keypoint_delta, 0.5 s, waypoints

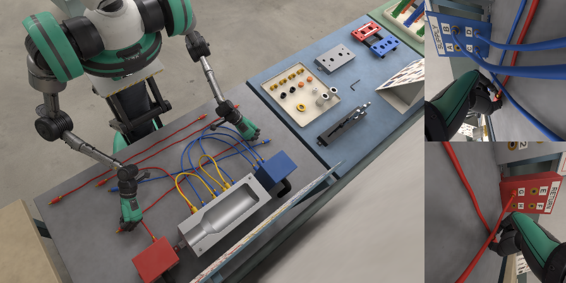R -224 1055 164, -49 74 -46, 68 0 -73, 6, tips 15 32 125, 15 61 127, 6 43 74, -10 40 66, -22 40 59. L 305 1055 590, 59 74 32, -49 2 87, 6, tips 15 -31 125, 16 -61 126, 7 -44 74, -10 -40 66, -22 -39 59. Base. Camera 1068, 9 89 46, 99 -10 0

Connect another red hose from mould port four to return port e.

R499495501504500497496500505t501509497i501492497m500500495r500500494l501500496 L499493501503501496497501506t502483494i503518492m500500495r500500495l501499497
